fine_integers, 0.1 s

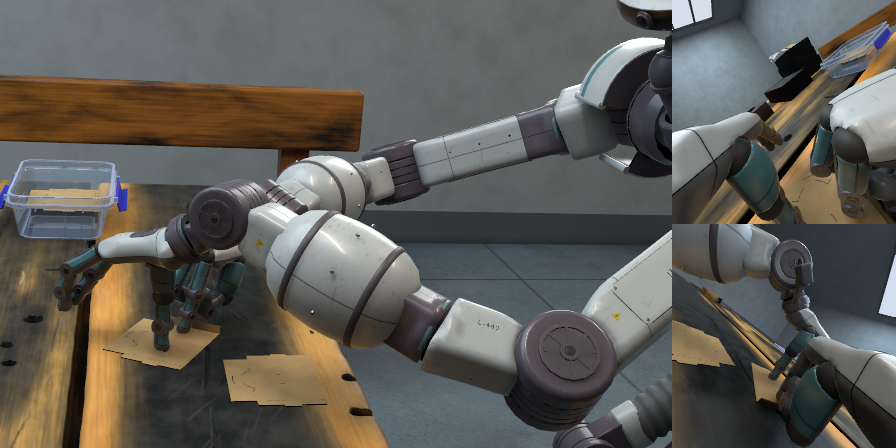R 897 38 797, 42 39 -82, 60 56 58, 0, tips 30 54 100, 26 60 154, 9 55 93. L 993 68 817, 23 -13 -97, -84 48 -26, 119, tips 22 14 152, 30 -130 154, 6 -130 154. Camera 1005 1366 1373, -22 -93 -30, -97 21 8
89741,3802,79674,11119,25530,8085,0,2963,5437,9983,2577,5987,15367,876,5451,9264,99304,6771,81667,-15031,25843,-3397,11900,2159,1372,15172,2990,-12960,15360,578,-13011,15448

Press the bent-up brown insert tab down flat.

89302,3081,79674,11114,25536,8096,0,3006,5443,9983,2567,5939,15385,878,5451,9254,99322,6762,81170,-14990,25755,-3563,11900,2192,1546,15121,2995,-12955,15362,577,-13005,15449
